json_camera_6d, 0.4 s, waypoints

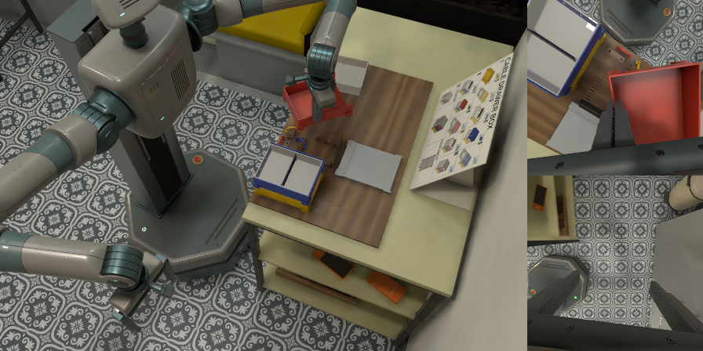R -262 300 1198, 4 49 87, -52 75 -40, 128. L 163 -181 1561, 4 49 87, -32 -82 48, 2. Base. Camera 1439, -4 -49 -87
{"right": {"position": [-0.262, 0.300, 1.198], "rotation": [0.852, 0.437, -0.287, -0.521, 0.755, -0.399], "gripper": 0.128}, "left": {"position": [0.163, -0.181, 1.561], "rotation": [-0.946, 0.297, -0.129, -0.322, -0.819, 0.475], "gripper": 0.002}, "base": [0.000, 0.000, 0.000]}

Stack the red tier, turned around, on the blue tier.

{"right": {"position": [-0.262, 0.300, 1.199], "rotation": [0.852, 0.437, -0.286, -0.521, 0.755, -0.398], "gripper": 0.128}, "left": {"position": [0.178, -0.152, 1.527], "rotation": [-0.667, 0.660, -0.345, -0.744, -0.565, 0.358], "gripper": 0.000}, "base": [0.000, 0.000, 0.000]}
